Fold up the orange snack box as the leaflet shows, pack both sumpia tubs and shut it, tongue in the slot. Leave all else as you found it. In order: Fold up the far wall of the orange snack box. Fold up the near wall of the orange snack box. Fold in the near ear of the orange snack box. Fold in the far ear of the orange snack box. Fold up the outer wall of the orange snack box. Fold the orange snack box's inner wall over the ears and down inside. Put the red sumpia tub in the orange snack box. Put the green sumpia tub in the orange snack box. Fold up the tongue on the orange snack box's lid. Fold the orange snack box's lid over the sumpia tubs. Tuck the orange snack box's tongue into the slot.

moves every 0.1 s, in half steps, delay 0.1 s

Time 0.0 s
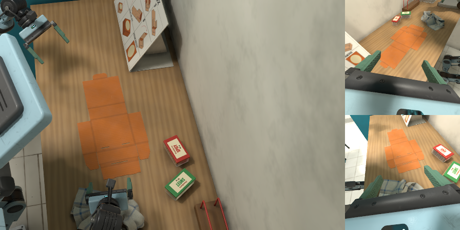C557 R480831397495557582599490513110e451851305 L421822520567553448429526435110e325841533

hold
R500496500 L500496500
R500486500e500478491 L500486500e500488500
R500472500e499458486 L500472500e500474500
R500460500501500498500e498448487 L500460500501500498500e500462500
R500450500e500444491 L500452500e499454502
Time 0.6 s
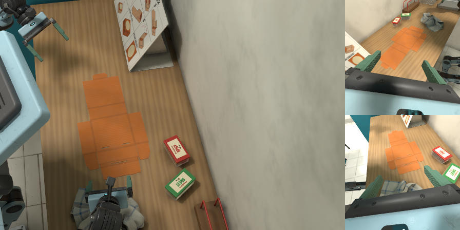C557 R480827397495557582599490513110e452847303 L421818520567553448429527435110e326838533

R500446500e504442493 L500446500e500450504
R500452500e501448494 L500450500e501454503
R498456499e498452495 L498458499e500458500
R498458499e497452496 L500460500e498458499
R500458500e496452495 L500458500e498458499
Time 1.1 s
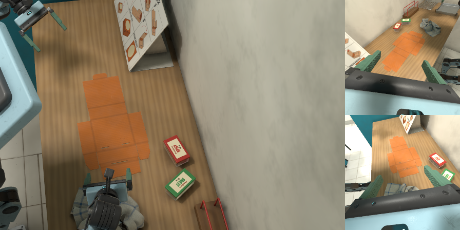C557 R480813397495557582599490513110e452832301 L420804520567553448429527435110e326825534

R502458501e496450495 L500456500e498456499
R500458500e495452497 L500458500e496456498
R498456499e493450496 L500456500501500498500e496454498
R500456500501500498500e491448495 L498458499e495454497
R500458500e491446495 L498458499e495452497
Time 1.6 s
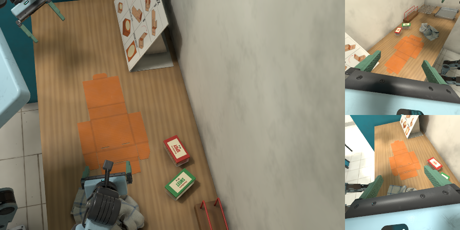C557 R480801397496557582599489513110e451818301 L420792520568552448429528435110e325813534

R500462500e489448494 L500462500e495454497
R500466500499500502500e489450496 L502466501499500502500e495454497
R500476500e484452496 L502474501e492458493
R502490501499500502500e485466494 L502488501499500502500e492470493
R503502499499500502500 L502504501e495488497
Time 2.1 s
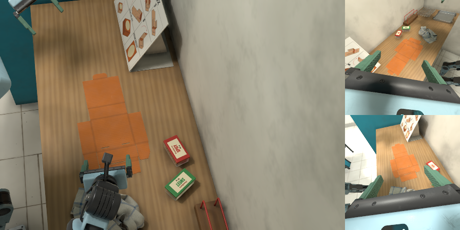C557 R480792397495557582599489513110e447804299 L420783520567552448429527435110e323800533

R500508500 Le497498501
hold
hold
hold
R485530528495500502460 L508532465500504504460
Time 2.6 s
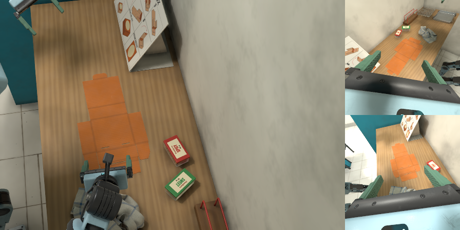C557 R480793397495557582599490513110e446803299 L421784520567553448429526435110e323799533

R468564558488500500460 L517568432499508511460
R463580571487500502460 L521584420498510512460
R463576571487500502460 L518582421499510511460
R463578568487500502460 L518580421497510510460e517532486
R462576566487500502460 L518580421497512510460
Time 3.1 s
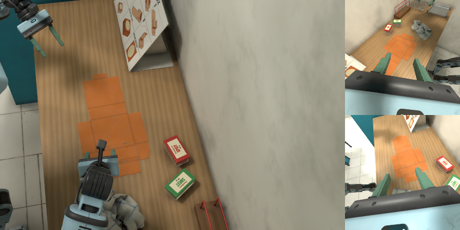C557 R472811414493566575599494514059e448809308 L425803502557558442422519441053e323803531

R464576567486500501460 L518580421500512509460
R464576569486500501463 L518580421500510509469
R463576568487498502500 L518582421499510511500
R463576568487500502500 L518582421499510511500
R463576568488500500500 L518580421499510511500
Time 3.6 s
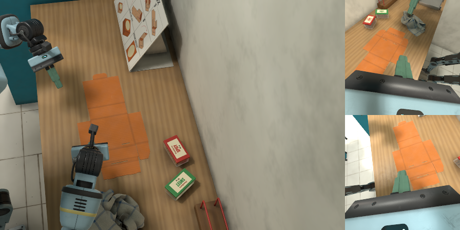C557 R461833432491574566599498515000e448816324 L430826480545562436414510449000e331814526

R465572563488500500500 L518580421499510511500
R478544536493500501500 L517580423499510511500
R492512510 L517574427497510510500
R501500498 L510544453499506506500
L501514485
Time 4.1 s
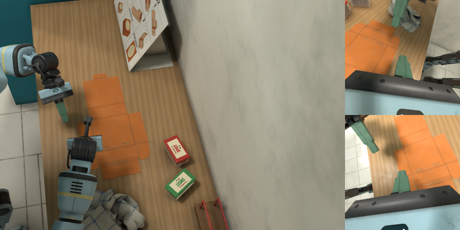C557 R455845443490579561599500516000e446821337 L435847459532564430409500458000e343826516

L499500502
hold
hold
hold
hold
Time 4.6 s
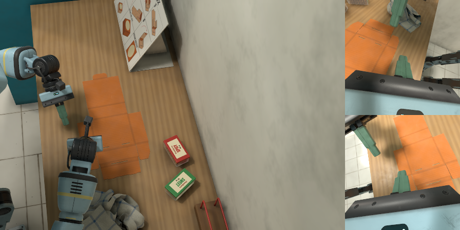C557 R455845443490579561599500516000e446821337 L435847459532564431409500458000e344827515

R502498501
hold
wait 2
B503501500
B513504498
B527509496
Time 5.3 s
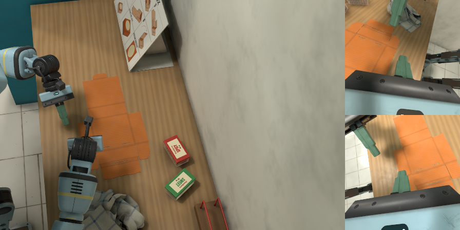C557 R456845443491579561599500516000e446821337 L435847459532564431409500458000e344827515

B541513495
B550516494
B554517494
B554517494
B549516494
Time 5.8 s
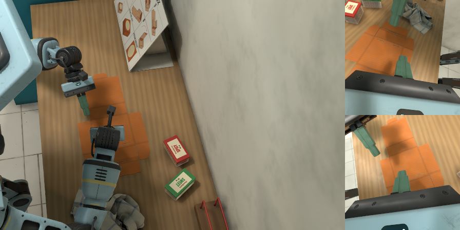C557 R476845455492579561599500514000e463821349 L455847472531564430409500459000e365827530

B541513494
B530510496
B516505498
hold
R494496495
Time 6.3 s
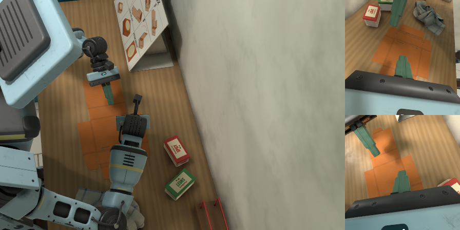C557 R494845466492579561599500512000e479821360 L474847483529564429408500461000e384827542

hold
hold
hold
hold
hold
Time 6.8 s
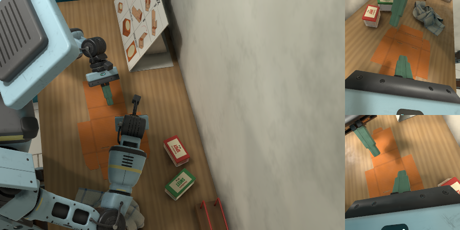C557 R493845465493579561599500512000e479821359 L473847482530564430408500461000e384827542

R521528535500494500500 L498542486496508498500
R543556571500488500500 L500582473490518497500
R549564585500486500500 L500596469488520496500
R547560580500486500500 L501586471491518496500
R539566564500488500500 L499562479495512497500
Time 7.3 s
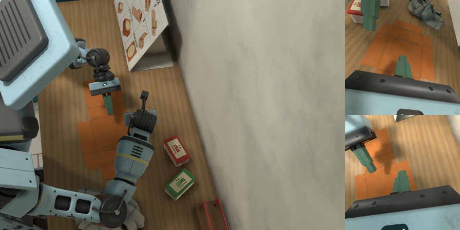C557 R500855477488579560598500519000e480820373 L473861478523560423404500471000e385832536

R532574552501492498500 L500534491
R521566535501496498500 L500518500
R510542516 L499518502
R503524504 L500514500
R500520500
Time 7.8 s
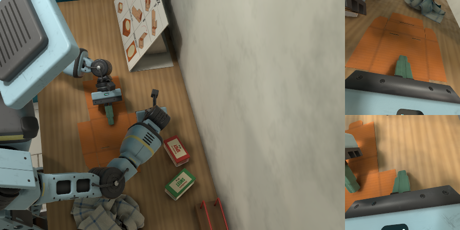C557 R507871489484579560597500526000e476817391 L473870475520557420403501476000e386835532

R502518501
R502512501
R502512501498500499500
hold
hold
R491508496
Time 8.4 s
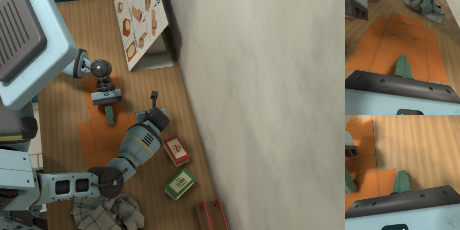C557 R507873489484578560597500526000e476817392 L473870475521556420403501476000e386835532

R483504489
R479502489
R481502493
hold
R494500499
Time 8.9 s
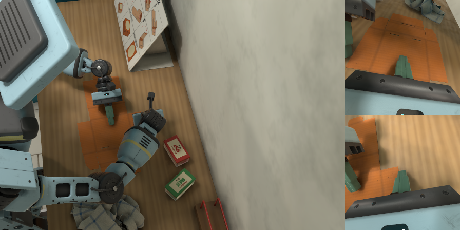C557 R504872487485579560597499525000e476820388 L473870475521556420403501476000e386835532

R494498499
R494496499
R494492499
R494488499
R491482500
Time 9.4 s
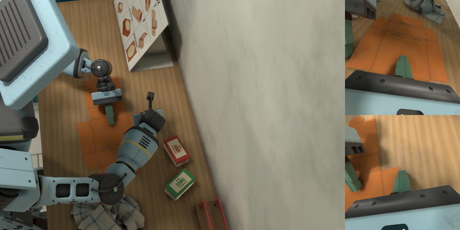C557 R504872487485579560597499525000e476820387 L473870475521556420403501476000e386835532

R489480499499500502500
R487478498
R487480498
R487482498
R489486499
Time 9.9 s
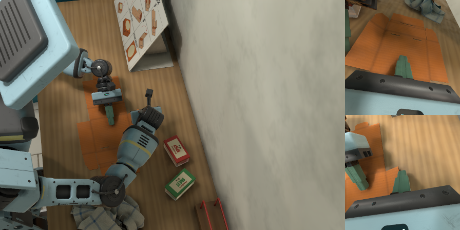C557 R503866487485579560597499525000e477819385 L473870475521556420403501476000e386835532

R507492504
R525504508
R527530509
R515552505
R500538500
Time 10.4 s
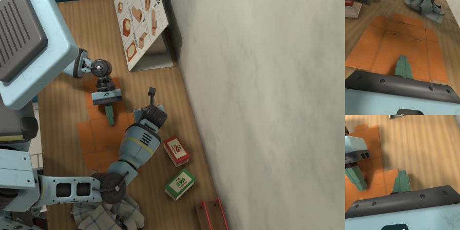C557 R505867488484579560597500526000e478817388 L473870475521556420403501476000e386835532

R488512496
R491500496
R495498497
R494484499
R492472498
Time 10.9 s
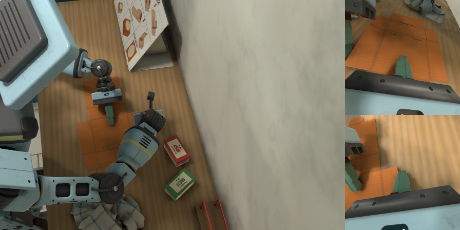C557 R504872487485579560597500525000e476819388 L473870475521556420403501476000e386835532

R487470498e502504487
R484474496
R478478496
R474482494
R461486489
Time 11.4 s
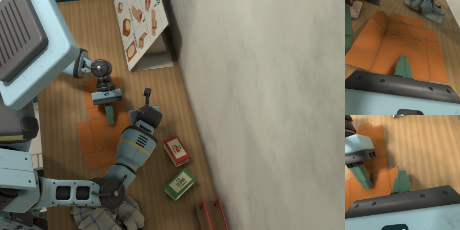C557 R500864486485579560597499525000e477820384 L473870475521556420403501476000e386835532

R448494487
R439508483
R443518485
R453530487
R464538491
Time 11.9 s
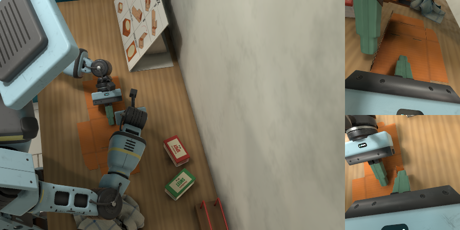C557 R487863483485579560597499525000e475825376 L473870475521556420403501476000e386835532

R480526495
R490516497
hold
hold
hold
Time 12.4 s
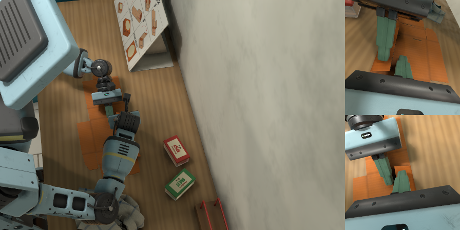C557 R483867482485578560597499525000e473827374 L473870475521556420403501476000e386835532

hold
R496508500
hold
hold
hold
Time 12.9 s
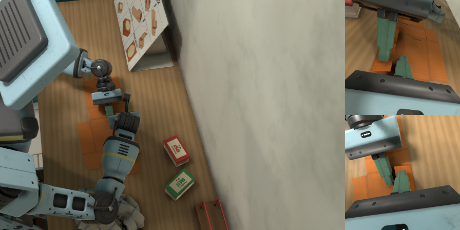C557 R483868482485578560597499525000e473827374 L473870475521556420403501476000e386835532

hold
hold
hold
hold
hold
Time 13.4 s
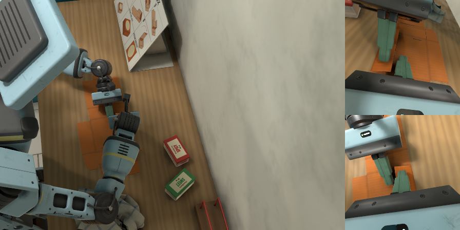C557 R483868482485579560597499525000e472827374 L473870475521556420403501476000e386835532

hold
hold
hold
hold
hold
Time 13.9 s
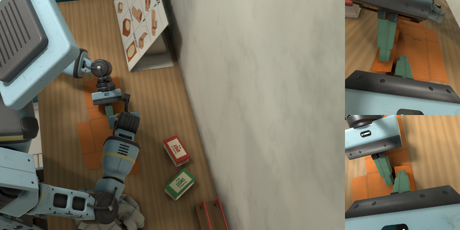C557 R483868482485579560597499525000e472827374 L473870475521556420403501476000e386835532

hold
hold
R513484504
R530466508
R547460513
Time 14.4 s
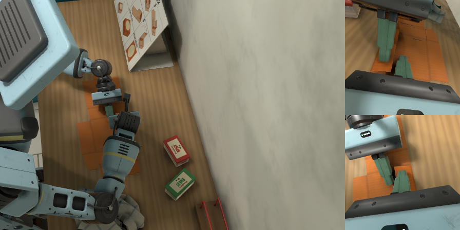C557 R483867482485579560597500525000e473827375 L473870475521556420403501476000e386835532

R545466513
R497462501
R439462483
R403478471
R388498469e468538466
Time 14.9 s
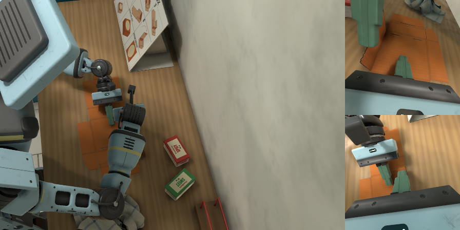C557 R484856482484579560597500526000e477823375 L473870475521556420403501476000e386835532

R383510470
R381516470
R383522470
R387532470
R405554475
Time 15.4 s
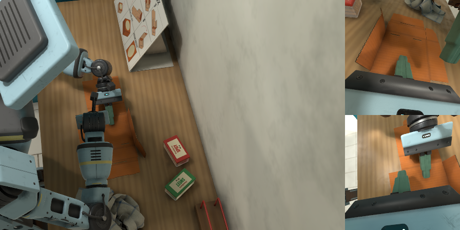C557 R452858474485579560597499525000e466833367 L473870475521556420403501476000e386835532

R428570482
R461556489
R488532496
R500522500
R502520501
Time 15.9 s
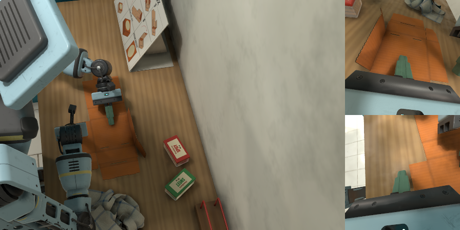C557 R436871469485579560597500526000e456840362 L473870475521556420403501476000e386835532

R502512501
hold
hold
R510508503
R520504505
R523502507498502499500
